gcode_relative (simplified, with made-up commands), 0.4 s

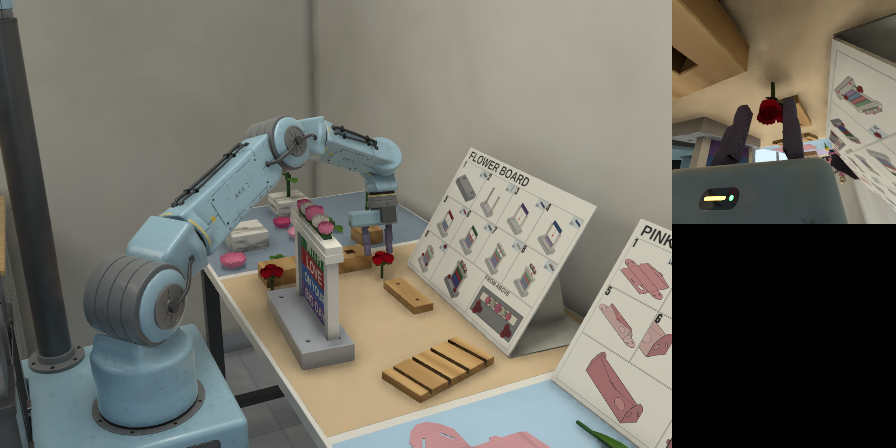R 636 311 61, -5 -31 -95, 98 -18 0, 38. Base. Camera -44 -934 663, 38 85 -36, 91 -41 -1

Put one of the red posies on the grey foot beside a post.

G91 G1 X-2.4 Y-2.6 Z-8.9
